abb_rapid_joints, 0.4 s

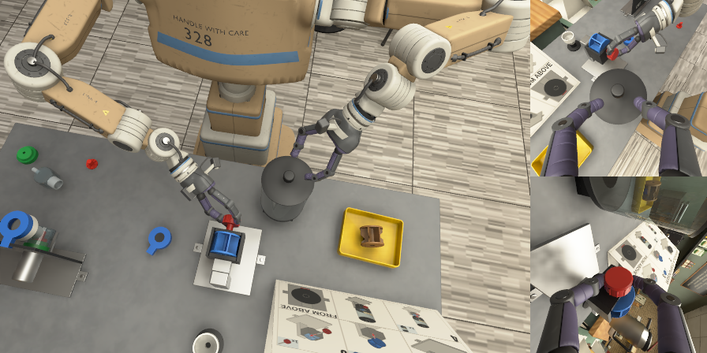R joints 91 14 -115 96 -4 -24 83, 490 79 956, 50 73 -47, 1 54 84, 31, tips 0 -25 145, 0 23 145. L joints 139 66 -117 133 -51 14 -158, 369 223 1072, 36 -50 -79, -81 -58 0, 44, tips 0 31 146, 0 -30 146. Torso joints 487. Base. Camera 680 162 1740, -37 -2 -93, -15 99 3
T_ROB_R: MoveAbsJ [91.0,14.2,-115.3,96.0,-4.2,-24.1,82.8], vmax, fine, tool0;
T_ROB_R: g_MoveTo 31.2;
T_ROB_R: Set_thumb [0.0,-25.0,145.0];
T_ROB_R: Set_index [0.0,22.8,144.7];
T_ROB_L: MoveAbsJ [138.5,65.7,-117.1,133.4,-51.0,13.9,-157.6], vmax, fine, tool0;
T_ROB_L: g_MoveTo 43.8;
T_ROB_L: Set_thumb [0.0,30.5,146.0];
T_ROB_L: Set_index [0.0,-29.8,146.4];
Set_torso [486.9];
Set_base [0.0,0.0,0.0];

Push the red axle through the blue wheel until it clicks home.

T_ROB_R: MoveAbsJ [91.1,13.9,-115.2,94.9,-4.1,-24.0,82.5], vmax, fine, tool0;
T_ROB_R: g_MoveTo 15.9;
T_ROB_R: Set_thumb [0.0,18.0,120.0];
T_ROB_R: Set_index [0.0,-32.2,104.7];
T_ROB_L: MoveAbsJ [134.1,61.6,-120.5,132.1,-45.7,8.3,-158.3], vmax, fine, tool0;
T_ROB_L: g_MoveTo 44.0;
T_ROB_L: Set_thumb [0.0,30.1,145.8];
T_ROB_L: Set_index [0.0,-30.3,146.3];
